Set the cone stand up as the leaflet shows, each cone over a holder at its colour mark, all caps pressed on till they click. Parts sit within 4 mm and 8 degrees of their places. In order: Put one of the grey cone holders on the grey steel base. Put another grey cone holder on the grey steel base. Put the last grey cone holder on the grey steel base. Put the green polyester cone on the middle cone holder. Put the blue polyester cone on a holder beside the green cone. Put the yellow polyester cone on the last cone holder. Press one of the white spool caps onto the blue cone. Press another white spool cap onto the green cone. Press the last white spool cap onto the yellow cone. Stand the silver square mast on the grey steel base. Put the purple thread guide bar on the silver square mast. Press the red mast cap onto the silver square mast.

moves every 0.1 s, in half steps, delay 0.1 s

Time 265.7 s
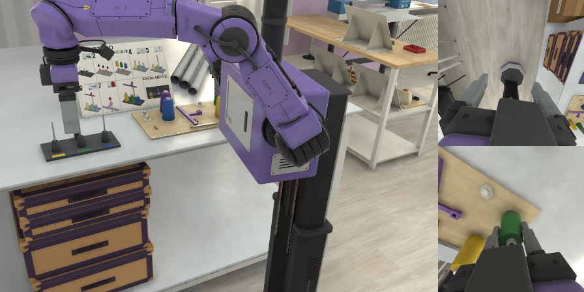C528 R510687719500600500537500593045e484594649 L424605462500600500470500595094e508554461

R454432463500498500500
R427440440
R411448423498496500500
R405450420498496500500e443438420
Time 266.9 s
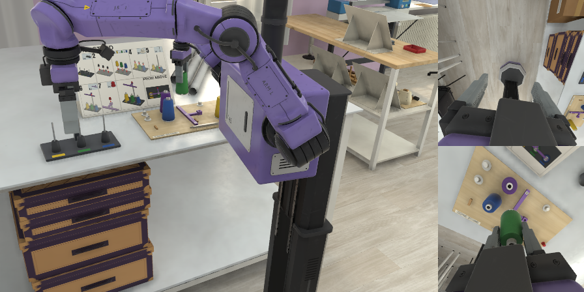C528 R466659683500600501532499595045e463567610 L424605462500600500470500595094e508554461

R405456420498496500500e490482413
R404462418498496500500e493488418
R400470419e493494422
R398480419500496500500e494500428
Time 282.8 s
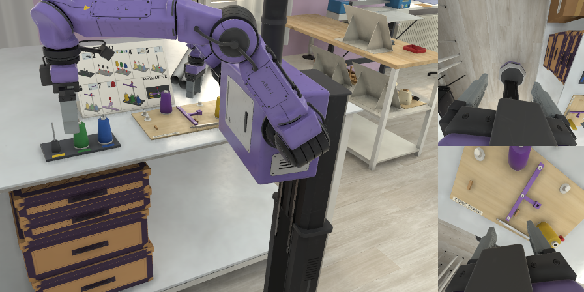C528 R484670671493600502537501593066e463566607 L424605462500600500470500595094e508555461

R614500566e544520590
R610502564502502502500e546524583
R584516549
R552526530
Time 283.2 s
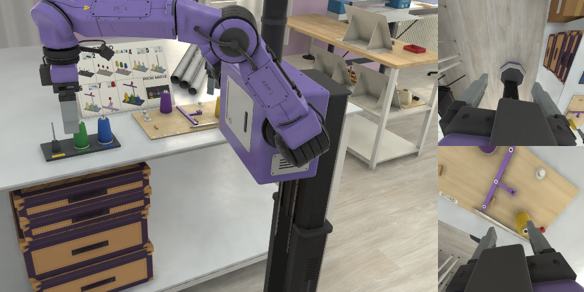C528 R504670683492600502537501593066e471569623 L424605462500600500470500595094e508554461

R522522514
R505510506
hold
hold
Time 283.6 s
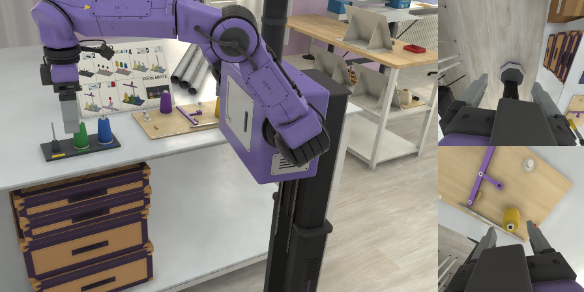C528 R511674687492600502538501593066e474572630 L424605463500600500470500595094e508554461

hold
R502520500502500500500
R500542500
R500556498
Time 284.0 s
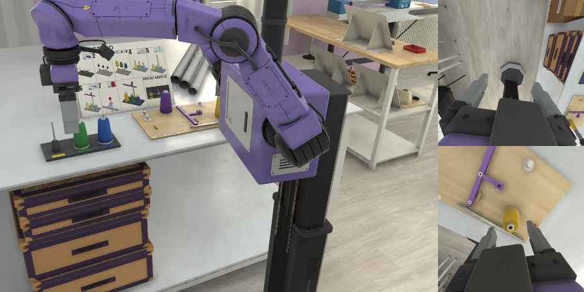C528 R511675687492600503538500593066e474572630 L424605462500600500470500595094e508554461

R500558498
R500548500
R500538500
R500520500
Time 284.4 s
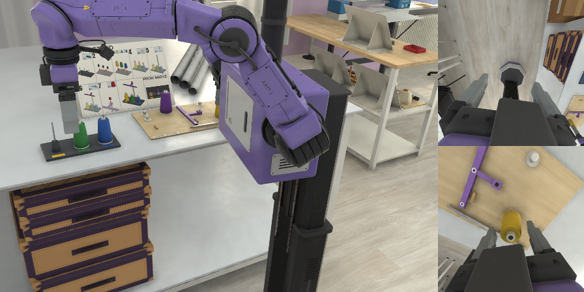C528 R511685687492600503538500593066e476576634 L424605463500600500470500595094e508554461

R500508498
hold
R500500498500498500460
R500500500500498500460
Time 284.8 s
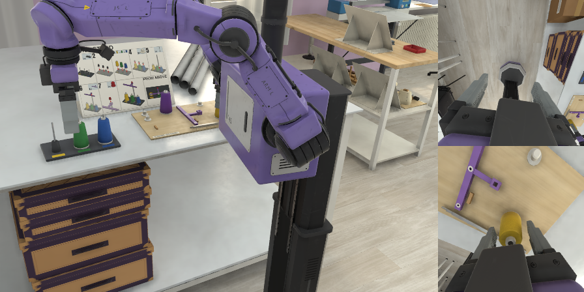C528 R511687687492600504538500593066e476577635 L424605462500600500470500595094e508554461

R500500500500500500460
R502500500500500500490
R502500500500500500490
R502500500500500500490
R500500500
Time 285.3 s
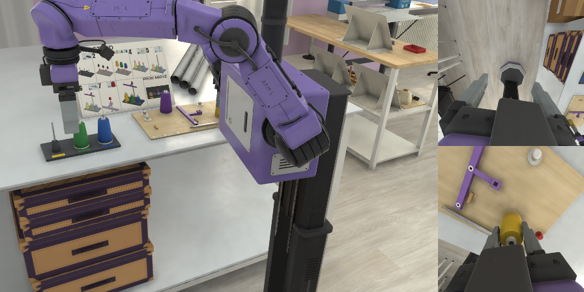C528 R511687687492600503537500593045e476577635 L424605462500600500470500595094e508554461

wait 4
R489472495
R476444487e477470458
R444432468500498500500e462456432
R416440449500496500500e456456414
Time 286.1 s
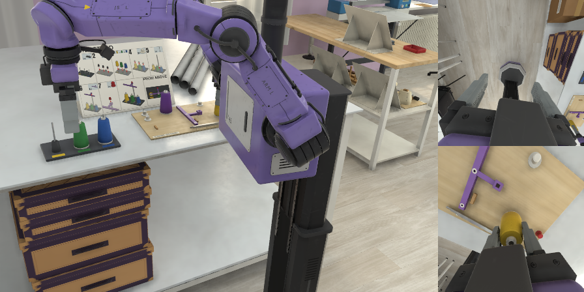C528 R509683686492600504537500593045e475574632 L424604463500600500470500595094e508554461

R397450439e455456402
R390452438500496500500e458462396
R389454440498496502500e464468393
R389454440498496502500
